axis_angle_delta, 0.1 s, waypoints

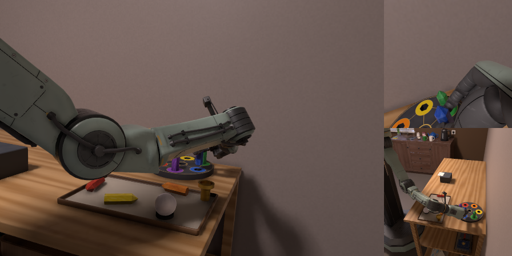R 844 -26 888, 11 80 -59, 99 -14 -1, 9, tips 19 36 149, 21 75 150, 9 54 76, -13 52 68. Base. Camera 104 -469 1098, 82 54 -16, 56 -83 7

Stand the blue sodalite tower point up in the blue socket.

position: 0.0 0.0 -0.3; rotation: -0.72 -0.50 -0.48 0.5; gripper: 0.0; thumb: 0.0 0.6 -0.2; index: 0.1 -0.6 -0.2; middle: 0.0 0.0 0.1; ring: -0.1 0.0 -0.1
base: 0.0 0.0 0.0
